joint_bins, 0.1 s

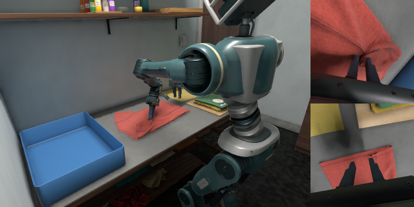R joints 73 23 -84 70 -102 87 -50, 536 -135 84, -7 -2 -100, -99 -12 7, 34. L joints 84 7 -122 61 -81 87 -95, 479 141 34, -25 40 -88, -47 75 47, 18. Torso joints 415. Base. Camera -380 723 570, 74 -54 -40, -60 -80 -4

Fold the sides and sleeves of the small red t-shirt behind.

128 128 128 128 128 128 128 79 131 132 130 136 127 124 131 48 128 128 128 128
